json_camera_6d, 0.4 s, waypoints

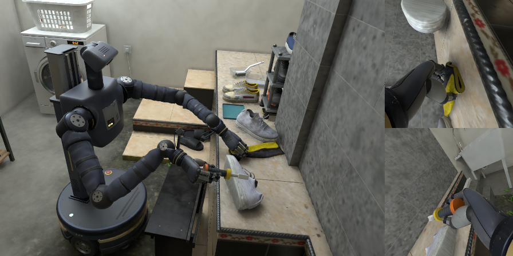R 92 169 1068, 95 24 20, 6 50 -87, 18, tips 15 29 125, 23 63 126, 7 61 125, -10 41 61, -21 40 56. L 250 128 1489, 64 53 55, -31 -49 82, 42, tips 15 -19 124, 20 -75 125, 4 -76 125, -12 -71 122, -27 -73 109. Base. Camera 1564, 6 -85 -53
{"right": {"position": [0.092, 0.169, 1.068], "rotation": [0.307, -0.833, -0.459, 0.058, 0.498, -0.865], "gripper": 0.018, "thumb": [0.015, 0.029, 0.125], "index": [0.023, 0.063, 0.126], "middle": [0.007, 0.061, 0.125], "ring": [-0.010, 0.041, 0.061], "little": [-0.021, 0.040, 0.056]}, "left": {"position": [0.250, 0.128, 1.489], "rotation": [-0.704, 0.694, 0.149, -0.306, -0.486, 0.819], "gripper": 0.042, "thumb": [0.015, -0.019, 0.124], "index": [0.020, -0.075, 0.125], "middle": [0.004, -0.076, 0.125], "ring": [-0.012, -0.071, 0.122], "little": [-0.027, -0.073, 0.109]}, "base": [0.000, 0.000, 0.000]}

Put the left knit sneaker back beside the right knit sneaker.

{"right": {"position": [0.092, 0.168, 1.068], "rotation": [0.307, -0.834, -0.459, 0.058, 0.498, -0.865], "gripper": 0.003, "thumb": [0.017, 0.035, 0.123], "index": [0.023, 0.059, 0.125], "middle": [0.007, 0.060, 0.125], "ring": [-0.010, 0.041, 0.061], "little": [-0.021, 0.040, 0.056]}, "left": {"position": [0.201, 0.123, 1.492], "rotation": [-0.732, 0.642, 0.228, -0.169, -0.496, 0.852], "gripper": 0.041, "thumb": [0.015, -0.020, 0.124], "index": [0.021, -0.075, 0.125], "middle": [0.004, -0.075, 0.125], "ring": [-0.012, -0.070, 0.122], "little": [-0.027, -0.072, 0.109]}, "base": [0.000, 0.000, 0.000]}
